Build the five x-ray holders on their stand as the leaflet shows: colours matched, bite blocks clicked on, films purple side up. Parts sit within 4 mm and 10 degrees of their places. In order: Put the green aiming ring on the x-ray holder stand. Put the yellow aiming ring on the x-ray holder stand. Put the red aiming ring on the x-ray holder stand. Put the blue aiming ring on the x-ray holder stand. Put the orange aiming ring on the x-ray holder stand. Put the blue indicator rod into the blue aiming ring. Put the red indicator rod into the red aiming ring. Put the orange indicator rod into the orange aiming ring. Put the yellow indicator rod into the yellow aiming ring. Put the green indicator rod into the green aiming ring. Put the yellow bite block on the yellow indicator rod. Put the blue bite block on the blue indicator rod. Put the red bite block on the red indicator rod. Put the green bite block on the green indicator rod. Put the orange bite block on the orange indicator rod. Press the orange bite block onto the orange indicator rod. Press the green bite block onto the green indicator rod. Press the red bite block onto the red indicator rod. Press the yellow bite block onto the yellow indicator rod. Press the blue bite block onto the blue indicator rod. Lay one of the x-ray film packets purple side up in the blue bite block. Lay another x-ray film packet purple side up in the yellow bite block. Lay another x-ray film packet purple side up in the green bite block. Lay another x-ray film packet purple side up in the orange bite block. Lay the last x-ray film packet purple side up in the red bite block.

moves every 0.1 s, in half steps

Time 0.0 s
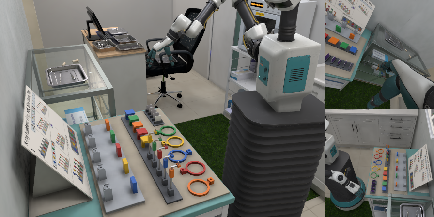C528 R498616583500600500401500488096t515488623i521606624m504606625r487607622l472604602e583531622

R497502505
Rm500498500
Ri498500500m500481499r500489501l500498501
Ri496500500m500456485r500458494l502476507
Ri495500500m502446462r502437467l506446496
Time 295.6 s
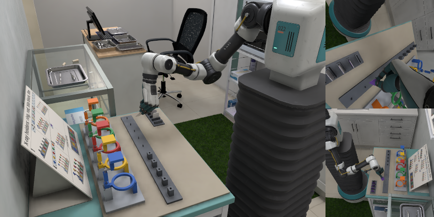C528 R477645514441579516551552431000t515542624i516554625m507545563r489543556l478542551e556617555

R478494482521480530500
R478494482521480530500
R478494482520480529500
R478494482521480530500
R477492483521480530500
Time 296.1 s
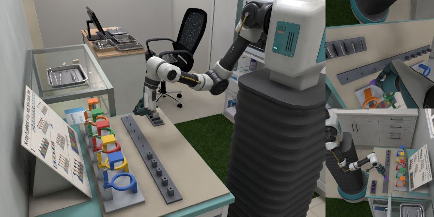C528 R471644510423562516547572448000t515542624i516554625m507545563r489543556l478542551e561624541

R477494483521480530500
R477494483518480531500
R477496483518480531500
R477494483520480532500
R478496486521480530500
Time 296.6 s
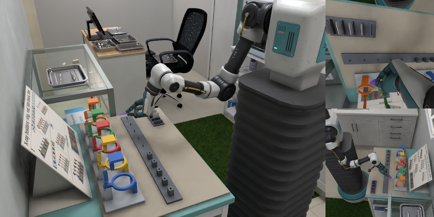C528 R463642505407535509531590470000t515542624i516554625m507545563r489543556l478542551e568627532

R478496486520480529500
R480496487517482525500
R484496488513486520500
R491496492509490515500
R496496495
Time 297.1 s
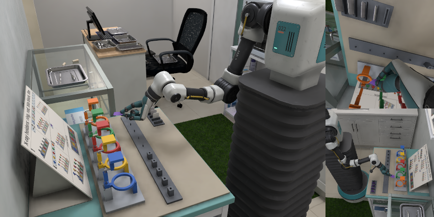C528 R458641502401516499516598486000t515542624i516554625m507545563r489543556l478542551e572628529

hold
hold
hold
B498501504
B491503516
B481506534
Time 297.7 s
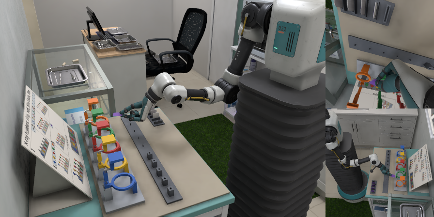C528 R458641501401515498515598487000t515542624i516554625m507545563r489543556l478542551e573628529

B471509550
B465511561
B460513568
B460513568
B464511563
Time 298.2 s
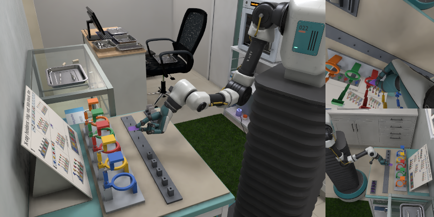C528 R480640471404515476517598490000t515542624i516554625m507545563r489543556l478542551e584628524

B470509554
B478507540
B488504521
hold
hold
